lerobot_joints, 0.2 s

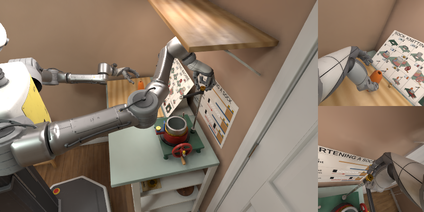R joints 91 18 -63 59 40 -102 89, 828 -52 383, 10 -10 -99, 76 -63 14, 23, tips 15 30 134, 26 69 135, 6 69 135, -11 44 63. L joints -2 55 -10 108 14 -36 111, 637 485 135, 64 -50 -58, -62 -79 0, 68, tips 12 -9 133, 26 -93 135, 7 -93 135, -11 -43 71. Torso joints 736. Base. Camera 345 -651 898, 30 69 -66, 93 -37 4
{"right_j1.pos": 90.7, "right_j2.pos": 18.4, "right_j3.pos": -62.9, "right_j4.pos": 59.3, "right_j5.pos": 39.7, "right_j6.pos": -102.3, "right_j7.pos": 88.9, "right_grip.pos": 22, "right_thumb_x.pos": 15.1, "right_thumb_y.pos": 29.8, "right_thumb_z.pos": 134.3, "right_index_x.pos": 25.6, "right_index_y.pos": 68.8, "right_index_z.pos": 134.9, "right_middle_x.pos": 5.5, "right_middle_y.pos": 69.0, "right_middle_z.pos": 134.6, "right_ring_x.pos": -10.6, "right_ring_y.pos": 44.3, "right_ring_z.pos": 63.4, "left_j1.pos": -1.7, "left_j2.pos": 54.7, "left_j3.pos": -10.5, "left_j4.pos": 107.8, "left_j5.pos": 14.1, "left_j6.pos": -36.3, "left_j7.pos": 111.5, "left_grip.pos": 66, "left_thumb_x.pos": 11.8, "left_thumb_y.pos": -8.7, "left_thumb_z.pos": 133.5, "left_index_x.pos": 25.9, "left_index_y.pos": -93.1, "left_index_z.pos": 135.4, "left_middle_x.pos": 7.0, "left_middle_y.pos": -93.2, "left_middle_z.pos": 135.0, "left_ring_x.pos": -10.7, "left_ring_y.pos": -43.4, "left_ring_z.pos": 71.1, "t1.pos": 736.0, "forward.pos": 0.0, "left.pos": 0.0, "turn_left.pos": 0.0}

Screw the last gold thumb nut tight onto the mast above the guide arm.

{"right_j1.pos": 85.6, "right_j2.pos": 27.4, "right_j3.pos": -59.7, "right_j4.pos": 74.2, "right_j5.pos": 41.5, "right_j6.pos": -90.1, "right_j7.pos": 72.9, "right_grip.pos": 24, "right_thumb_x.pos": 15.4, "right_thumb_y.pos": 29.6, "right_thumb_z.pos": 134.2, "right_index_x.pos": 25.6, "right_index_y.pos": 70.4, "right_index_z.pos": 134.9, "right_middle_x.pos": 5.4, "right_middle_y.pos": 70.0, "right_middle_z.pos": 134.3, "right_ring_x.pos": -10.6, "right_ring_y.pos": 44.3, "right_ring_z.pos": 63.5, "left_j1.pos": -1.8, "left_j2.pos": 54.6, "left_j3.pos": -10.5, "left_j4.pos": 107.8, "left_j5.pos": 14.0, "left_j6.pos": -36.3, "left_j7.pos": 111.5, "left_grip.pos": 66, "left_thumb_x.pos": 11.3, "left_thumb_y.pos": -8.6, "left_thumb_z.pos": 133.4, "left_index_x.pos": 25.9, "left_index_y.pos": -93.2, "left_index_z.pos": 135.4, "left_middle_x.pos": 6.9, "left_middle_y.pos": -93.3, "left_middle_z.pos": 135.0, "left_ring_x.pos": -10.7, "left_ring_y.pos": -43.5, "left_ring_z.pos": 70.9, "t1.pos": 736.2, "forward.pos": -0.1, "left.pos": 0.0, "turn_left.pos": 0.0}
